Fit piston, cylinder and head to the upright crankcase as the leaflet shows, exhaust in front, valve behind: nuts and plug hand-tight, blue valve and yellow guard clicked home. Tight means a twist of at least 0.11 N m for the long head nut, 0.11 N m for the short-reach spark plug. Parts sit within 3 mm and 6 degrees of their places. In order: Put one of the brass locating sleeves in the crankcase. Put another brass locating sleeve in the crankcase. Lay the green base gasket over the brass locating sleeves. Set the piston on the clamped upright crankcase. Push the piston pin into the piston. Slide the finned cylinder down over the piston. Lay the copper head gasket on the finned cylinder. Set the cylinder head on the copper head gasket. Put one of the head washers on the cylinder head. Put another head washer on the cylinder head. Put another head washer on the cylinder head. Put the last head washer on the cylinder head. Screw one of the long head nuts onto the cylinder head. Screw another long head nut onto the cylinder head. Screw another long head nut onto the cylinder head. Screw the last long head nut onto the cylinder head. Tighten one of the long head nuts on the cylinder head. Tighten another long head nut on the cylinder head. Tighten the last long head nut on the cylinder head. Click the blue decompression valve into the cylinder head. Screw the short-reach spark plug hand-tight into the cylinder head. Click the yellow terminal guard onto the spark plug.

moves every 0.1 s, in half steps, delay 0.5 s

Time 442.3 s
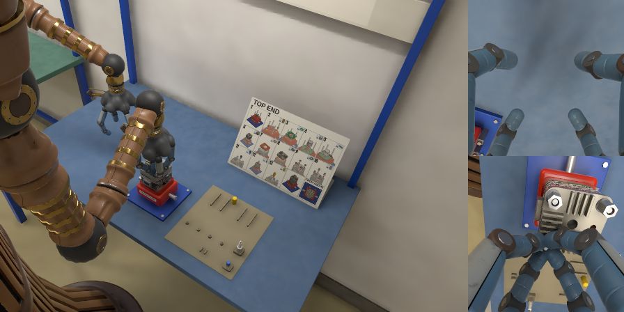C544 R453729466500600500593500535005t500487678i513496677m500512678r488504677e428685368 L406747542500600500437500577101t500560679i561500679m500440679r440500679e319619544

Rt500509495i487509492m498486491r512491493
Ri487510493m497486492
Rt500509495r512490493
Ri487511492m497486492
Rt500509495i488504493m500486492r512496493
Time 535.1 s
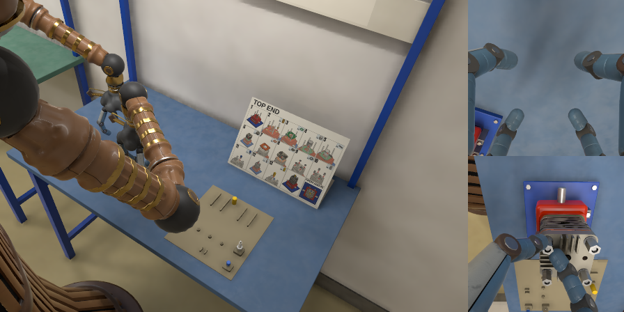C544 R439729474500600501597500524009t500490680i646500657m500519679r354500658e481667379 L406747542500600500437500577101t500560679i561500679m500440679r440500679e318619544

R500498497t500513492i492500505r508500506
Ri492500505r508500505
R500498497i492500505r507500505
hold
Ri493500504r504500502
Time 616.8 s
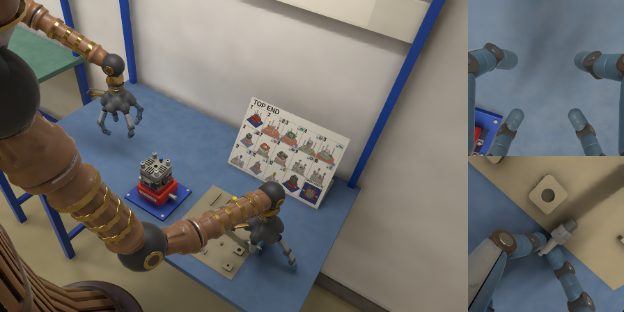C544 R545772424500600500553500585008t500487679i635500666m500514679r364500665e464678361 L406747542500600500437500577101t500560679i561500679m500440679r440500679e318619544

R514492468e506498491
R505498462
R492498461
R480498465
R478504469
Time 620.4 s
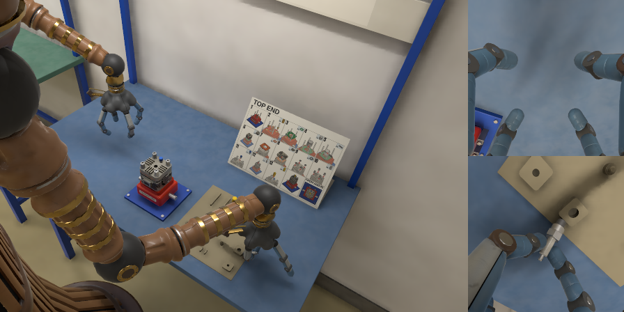C544 R539764413500600500553500585007t500487678i634500667m500514679r365500667e452682356 L406747542500600500437500577101t500560679i561500679m500440679r440500679e318619544

hold
hold
R498498497
R496496498
R496496501
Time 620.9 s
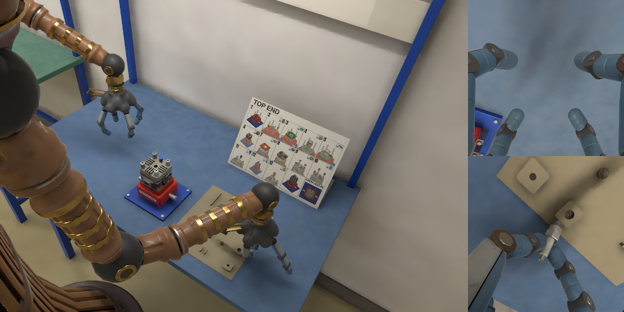C544 R538763414500600500553500585007t500487678i634500667m500514679r365500667e451683356 L406747542500600500437500577101t500560679i561500679m500440679r440500679e318619544

R494494502
R491494501
R491494501
R491494501
R491494501
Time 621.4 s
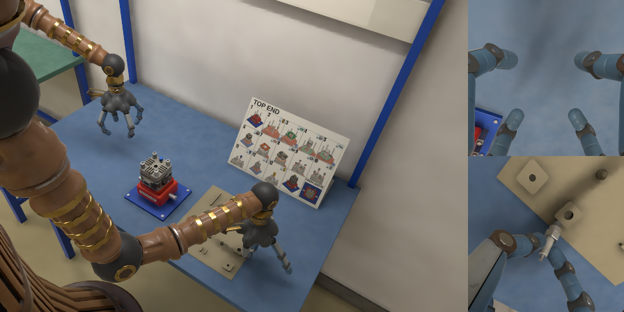C544 R538762414500600500553500585008t500487679i634500667m500514679r365500667e451683356 L406747542500600500437500577101t500560679i561500679m500440679r440500679e318619544

R494496502
R496498501
R499498498
R500496497
R500494497
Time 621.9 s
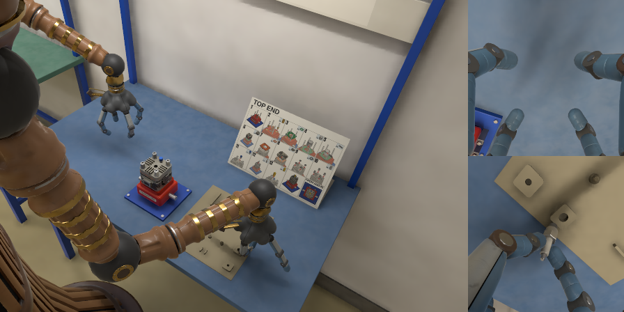C544 R536761415500600500553500585008t500487679i634500667m500514679r365500667e449683356 L406747542500600500437500577101t500560679i561500679m500440679r440500679e318619544

R499492496
R498490497
R498490497
R499494498
hold
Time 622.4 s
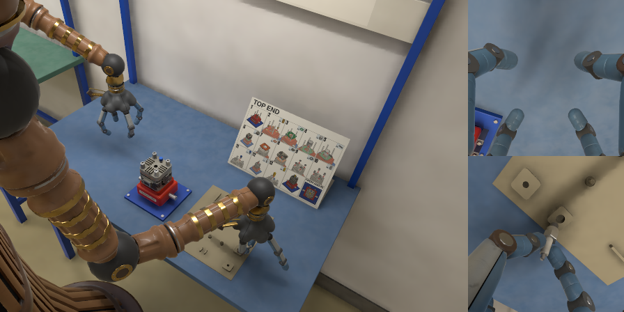C544 R535760416500600500553500585008t500487679i634500667m500514679r365500667e449683357 L406747542500600500437500577101t500560679i561500679m500440679r440500679e318619544

R500498497t500503499m500495498
hold
hold
hold
R496498498499500498500
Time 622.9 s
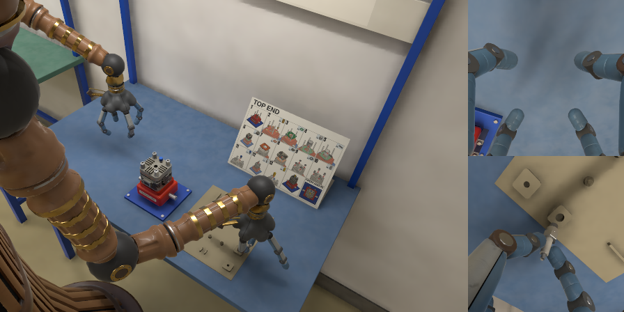C544 R535758416500600500553500585008t500487679i634500667m500514679r365500667e449683357 L406747542500600500437500577101t500560679i561500679m500440679r440500679e318619544

R494498499498502497500
R494500502496502495500
R496500501495502494500
R494498499498502494500
R494498499498502494500
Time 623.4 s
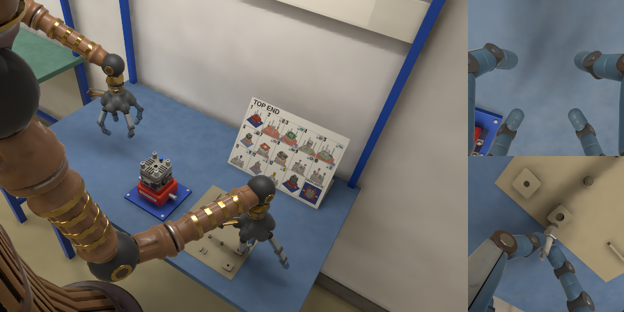C544 R535758416500600500553500585007t500487679i634500667m500514679r365500667e449683357 L406747542500600500437500577101t500560679i561500679m500440679r440500679e318619544

R496498501496500495500
R494500502496500495500
R494500502496502495500
R493498500496502495500
R496498498498502494500
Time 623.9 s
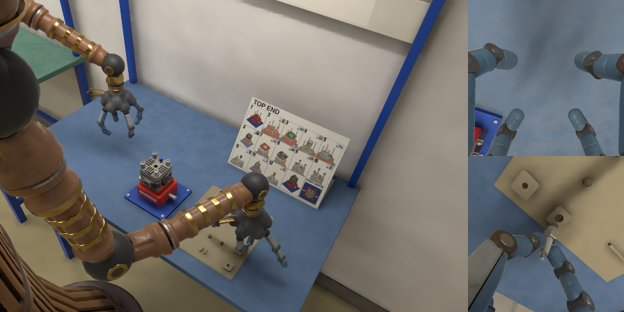C544 R534758417505600497554500584007t500487679i634500667m500514679r365500667e446684357 L406747542500600500437500577101t500560679i561500679m500440679r440500679e318619544

R494500499498502494500
R494498499495502494500
R496498501496502495500
R496500501496502495500
R494500499496500495500
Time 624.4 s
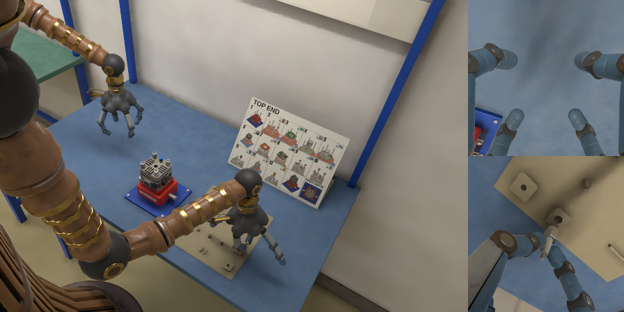C544 R532758418510599493555500583007t500487679i634500667m500514679r365500667e443684358 L406747542500600500437500577101t500560679i561500679m500440679r440500679e318619544

R493498500496500495500t500503498m499496497
R494498502496502495500
R496498501496502495500
R496500501496502495500
R496500501498502494500
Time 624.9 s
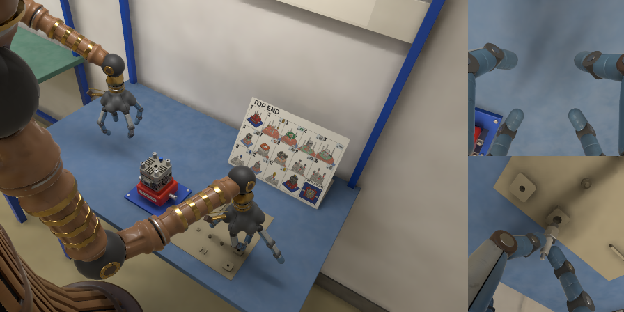C544 R531758418515598490557500582007t500487679i634500667m500514679r365500667e441685358 L406747542500600500437500577101t500560679i561500679m500440679r440500679e318619544

R494498499498500494500
R494498499496500495500
R494500499495502494500
R494500499496502495500
R493500500496502495500
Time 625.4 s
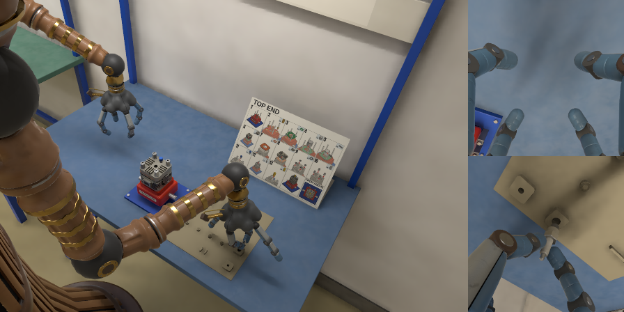C544 R530758419519597486558500581007t500487679i634500667m500514679r365500667e439685359 L406747542500600500437500577101t500560679i561500679m500440679r440500679e318619544

R496498501496502495500
R496500501496502495500
R496502501496500495500
R494506499498500497500
hold
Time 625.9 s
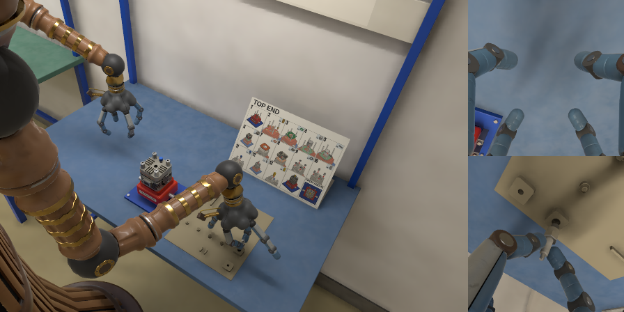C544 R529758419524596483559500581007t500487679i634500667m500514679r365500667e437685359 L406747542500600500437500577101t500560679i561500679m500440679r440500679e318619544

hold
hold
R502500496
R503500493
R501500494
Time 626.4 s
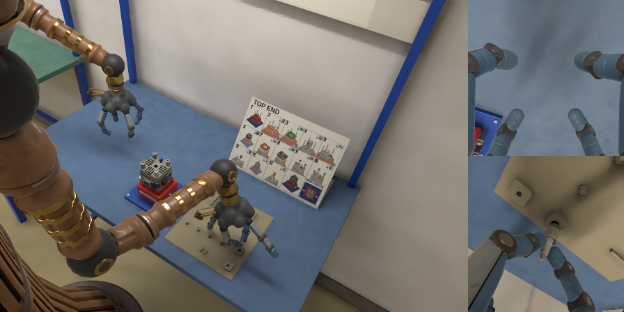C544 R528759420527594479560500580007t500487679i634500667m500514679r365500667e436685359 L406747542500600500437500577101t500560679i561500679m500440679r440500679e318619544

hold
R499502498
R500504497
R500504497
R500504497
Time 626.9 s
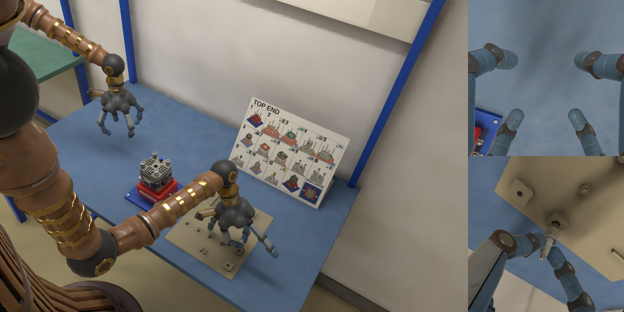C544 R528759420527594479560500580007t500487679i634500667m500514679r365500667e436685359 L406747542500600500437500577101t500560679i561500679m500440679r440500679e318619544

R499504498
R498504497
R499504496
R500504497
hold
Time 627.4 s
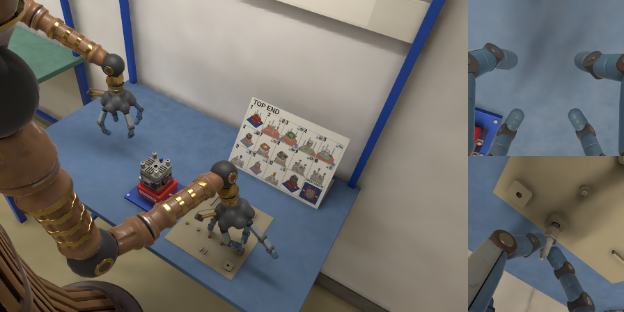C544 R528760420527594479560500580007t500487679i634500667m500514679r365500667e436685359 L406747542500600500437500577101t500560679i561500679m500440679r440500679e318619544

R499500498
hold
hold
R499500496
Rm500496499
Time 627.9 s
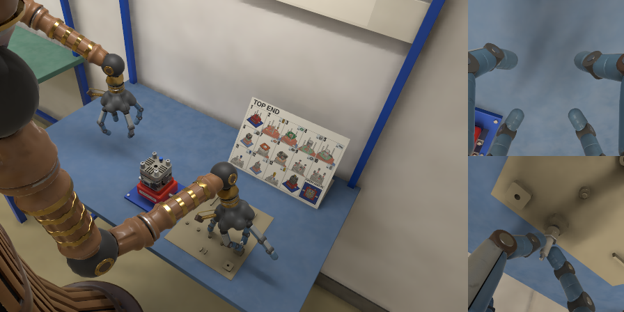C544 R528761420527594479560500580007t500487679i634500667m500514679r365500667e437685359 L406747542500600500437500577101t500560679i561500679m500440679r440500679e318619544

hold
hold
R499498498
R497500500
R497500500
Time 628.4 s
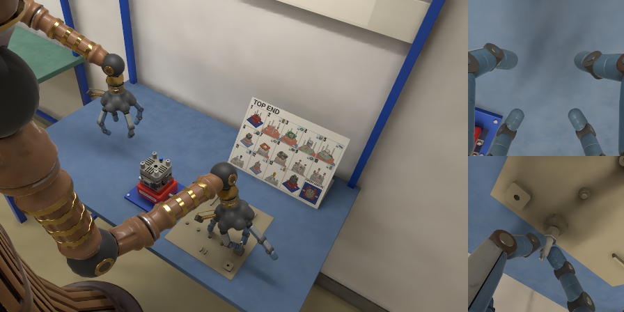C544 R528762420527594480560500580007t500487679i634500667m500514679r365500667e436685359 L406747542500600500437500577101t500560679i561500679m500440679r440500679e318619544

R497500500t500502499m500497498
Rt500501500m500499500
Rt500499500m500501500
Rt500499500m500501500
Rt500498500m500502500
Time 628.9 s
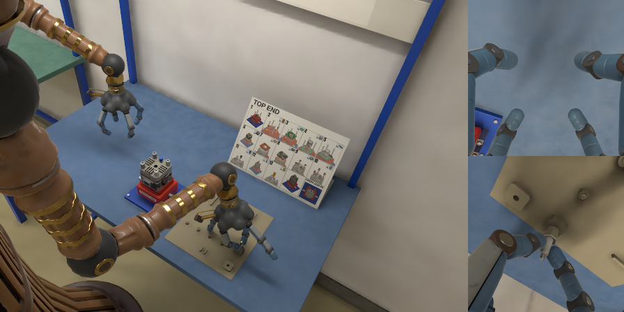C544 R528762420527594480560500580007t500487679i634500667m500514680r365500667e436685359 L406747542500600500437500577101t500560679i561500679m500440679r440500679e318619544

Rt500497500m500503500
Rt500494500i502500499m500506500r498500499
Rt500493499i507500495m500507499r494500495
Ri508500494m500505499r492500494
Rt500498500i508500494r492500494
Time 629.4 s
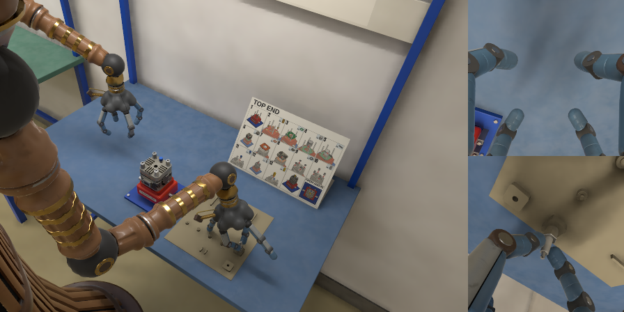C544 R528762420527594480560500580010t500485679i634500667m500515680r365500667e436685359 L406747542500600500437500577101t500560679i561500679m500440679r440500679e318619544

Ri505500495r494500495
Ri503500497
Ri502500498r497500497
Ri505500496
hold
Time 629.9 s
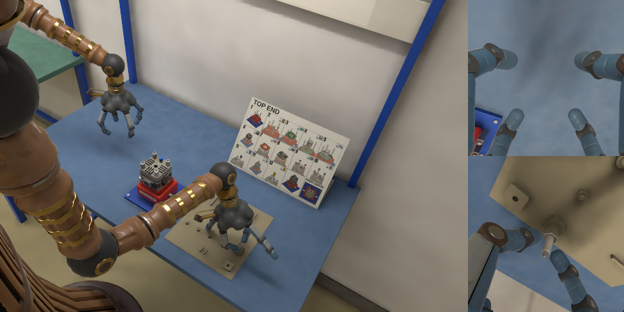C544 R528762420527594480560500580025t500478678i641500662m500522679r358500661e436685359 L406747542500600500437500577101t500560679i561500679m500440679r440500679e318619544

Ri503500497
hold
R500496497
R500480497
R499464496
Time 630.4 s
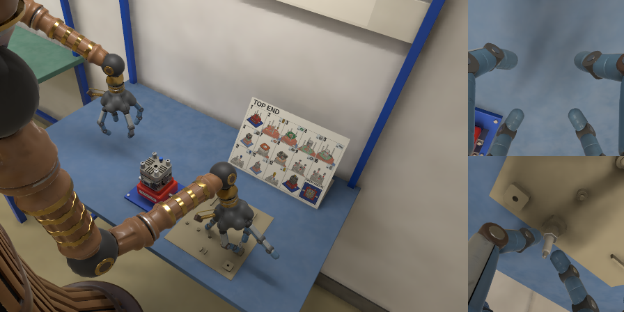C544 R528762420527594480560500580025t500478679i644500659m500523679r356500660e436685359 L406747542500600500437500577101t500560679i561500679m500440679r440500679e318619544

R499460496501492502500
R500466497501484502500
R500480497502472503500
R499494496505462506500
R501498494503456508500
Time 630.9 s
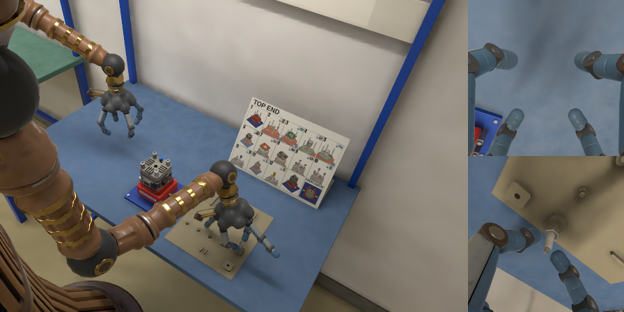C544 R528759420527594480560500580025t500478679i646500658m500523679r357500660e436685359 L406747542500600500437500577101t500560679i561500679m500440679r440500679e318619544

R501498494502456506500
R501498494502456506500
R500498497503456508500
R500498497501458509500
R501500494499458508500
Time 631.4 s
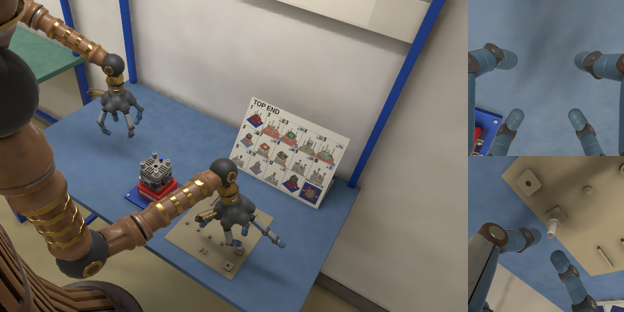C544 R528753420527596489538500592025t500478679i646500657m500523679r357500660e431686359 L406747542500600500437500577101t500560679i561500679m500440679r440500679e318619544

R500498497499456508500
R500498497499456508500
R502498496499458508500
R502498496499458508500
R502498496497456507500
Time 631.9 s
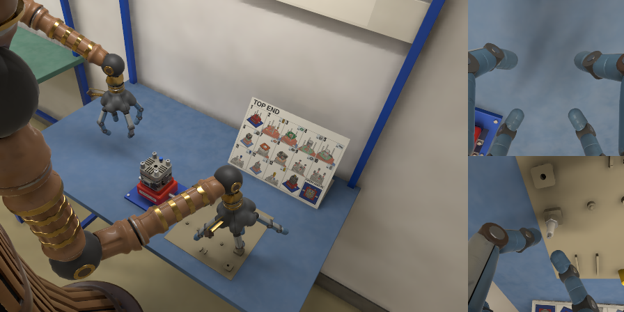C544 R528753420523597500501500600025t500478679i646500657m500523679r357500660e428686358 L406747542500600500437500577101t500560679i561500679m500440679r440500679e318619544

R502498496497456507500
R500498497496458508500
R502498499495458506500
R500498497495456506500
R500498497495456506500
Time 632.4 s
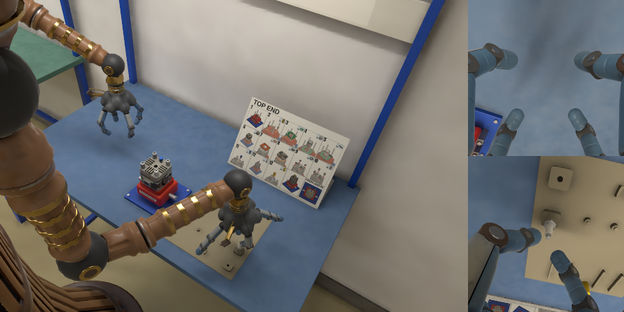C544 R528753420514599506460500591025t500478679i646500657m500523679r357500660e432686358 L406747542500600500437500577101t500560679i561500679m500440679r440500679e318619544

R500498497494458505500e536496496
R502498499494458505500
R502498496494464505500
R499498498495470504500
R500498497498484501500
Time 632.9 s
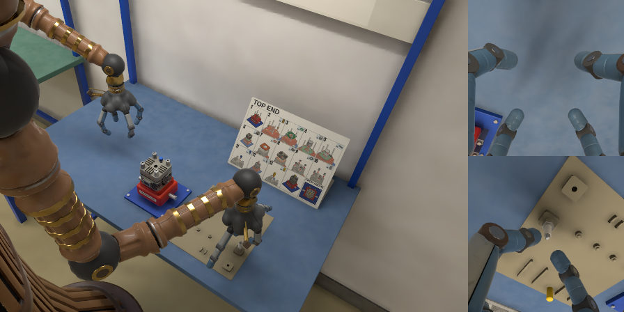C544 R528752420504600505423500563025t500478679i646500657m500523679r357500660e438685357 L406747542500600500437500577101t500560679i561500679m500440679r440500679e318619544

R499498498500496500500
hold
hold
R500500497t500499500
Rt500487504i495500504m500512504r501500501
